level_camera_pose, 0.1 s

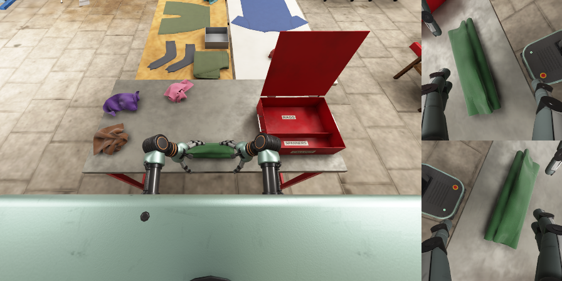R 90 705 269, -48 87 12, -39 -33 86, 126, tips 0 -75 145, 12 74 147, -12 74 146. L -74 708 269, 54 84 12, -37 36 -86, 126, tips 0 75 145, 12 -74 147, -12 -74 146. Base. Head 0 63. Camera 1637, 0 89 45, 100 0 0
R522676317452587512461467586126t500500500i500500500m500500500 L482677317554584512463536414126t500500500i500500500m500500500 B500500500 E500500

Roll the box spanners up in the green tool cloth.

R522679317452587512461467586126 L482680317554584513463536414126t500499501i500501500
